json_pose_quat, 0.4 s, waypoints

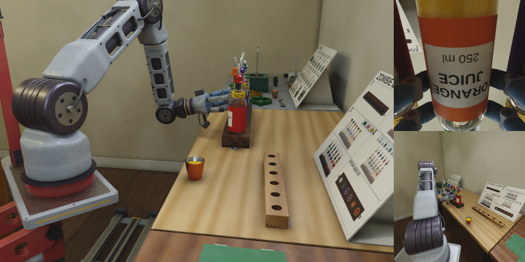R 914 38 139, 69 -69 23, 70 71 0, 50, tips 18 -32 146, 18 34 146, -18 31 146, -18 -31 146. Base. Camera 148 -830 400, 54 78 -31, 82 -57 -1
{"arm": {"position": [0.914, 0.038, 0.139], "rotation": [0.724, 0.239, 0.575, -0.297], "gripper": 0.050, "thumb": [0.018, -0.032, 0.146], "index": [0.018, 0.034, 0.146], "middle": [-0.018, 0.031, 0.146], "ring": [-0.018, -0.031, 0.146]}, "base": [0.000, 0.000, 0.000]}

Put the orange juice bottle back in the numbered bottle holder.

{"arm": {"position": [0.918, 0.033, 0.126], "rotation": [0.708, 0.243, 0.595, -0.292], "gripper": 0.035, "thumb": [0.018, 0.005, 0.131], "index": [0.019, -0.018, 0.119], "middle": [-0.017, -0.017, 0.121], "ring": [-0.017, 0.017, 0.122]}}
